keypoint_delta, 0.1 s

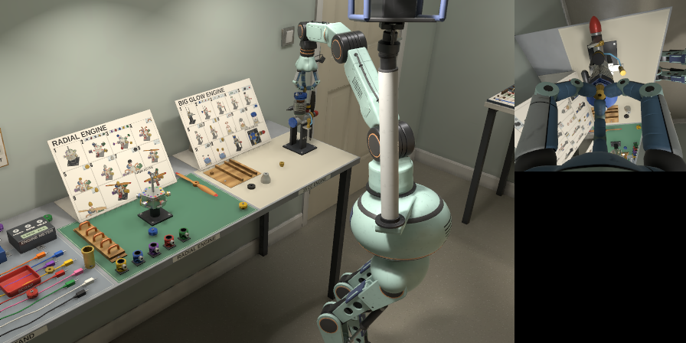R 217 801 2209, 0 100 1, 11 1 -99, 14, tips 0 -15 132, 12 8 132, -14 7 132. Base. Camera 1871, 1 48 88, 100 -2 0

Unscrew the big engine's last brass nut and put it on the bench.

R500500500500500495500500504t500523481i473482467m530485467 B500500500
